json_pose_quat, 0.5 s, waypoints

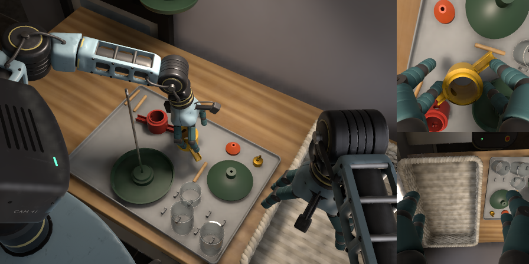R 338 -308 348, 0 0 -100, 0 100 0, 112, tips 19 -66 131, 19 66 131, -19 66 131, -19 -66 131. L 522 37 96, 8 -19 -98, -94 -33 -1, 71, tips 19 43 131, 19 -44 131, -19 -35 132, -19 35 132. Base. Camera -5 -303 970, 50 31 -81, 54 -84 1
{"right": {"position": [0.338, -0.308, 0.348], "rotation": [0.001, 0.000, -1.000, -0.001], "gripper": 0.112, "thumb": [0.019, -0.066, 0.131], "index": [0.019, 0.066, 0.131], "middle": [-0.019, 0.066, 0.131], "ring": [-0.019, -0.066, 0.131]}, "left": {"position": [0.522, 0.037, 0.096], "rotation": [0.055, 0.811, -0.576, 0.089], "gripper": 0.071, "thumb": [0.019, 0.043, 0.131], "index": [0.019, -0.044, 0.131], "middle": [-0.019, -0.035, 0.132], "ring": [-0.019, 0.035, 0.132]}, "base": [0.000, 0.000, 0.000]}

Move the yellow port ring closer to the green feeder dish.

{"right": {"position": [0.338, -0.307, 0.348]}, "left": {"position": [0.515, 0.062, 0.059], "rotation": [0.040, 0.926, -0.361, 0.099], "gripper": 0.070, "index": [0.019, -0.043, 0.131], "middle": [-0.019, -0.019, 0.130], "ring": [-0.019, 0.019, 0.130]}}
